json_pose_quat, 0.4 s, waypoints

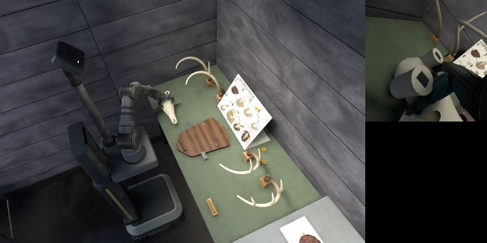R 393 389 62, 0 1 -100, 100 0 0, 81, tips 15 -12 102, 18 89 102, 3 92 103. Base. Camera 151 -885 1460, 16 59 -79, 92 -38 -9
{"arm": {"position": [0.393, 0.389, 0.062], "rotation": [0.003, -0.706, -0.709, -0.002], "gripper": 0.081, "thumb": [0.015, -0.012, 0.102], "index": [0.018, 0.089, 0.102], "middle": [0.003, 0.092, 0.103]}, "base": [0.000, 0.000, 0.000]}

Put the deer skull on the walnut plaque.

{"arm": {"position": [0.393, 0.389, 0.072], "rotation": [0.001, -0.706, -0.709, 0.000], "gripper": 0.075, "thumb": [0.012, 0.022, 0.104], "index": [0.018, 0.067, 0.106], "middle": [0.004, 0.075, 0.105]}}
